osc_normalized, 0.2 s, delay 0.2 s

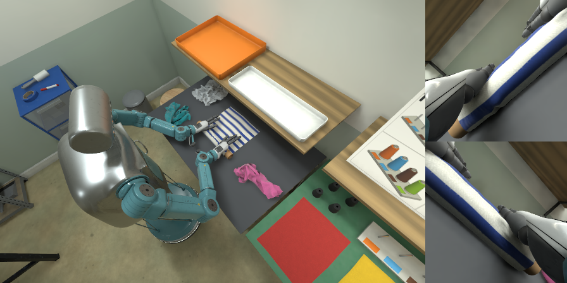R 542 -95 -14, 47 0 -88, 88 0 47, 29, tips 55 104 74, 27 143 97, 4 153 102. L 542 95 -12, 47 0 -89, -89 0 -47, 30, tips 55 -104 74, 27 -144 97, 4 -153 102. Base. Camera 242 -579 1073, 20 47 -86, 80 -59 -13

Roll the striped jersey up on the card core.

[0.056, 0.000, -0.005, 0.000, 0.000, 0.000, 0.40, 0.000, 0.000, 0.000, 0.000, 0.000, 0.000, 0.000, 0.000, 0.000, 0.049, -0.003, -0.001, 0.000, 0.000, 0.000, 0.36, 0.000, 0.000, 0.000, 0.000, 0.000, 0.000, 0.000, 0.000, 0.000, 0.000, 0.000, 0.000]
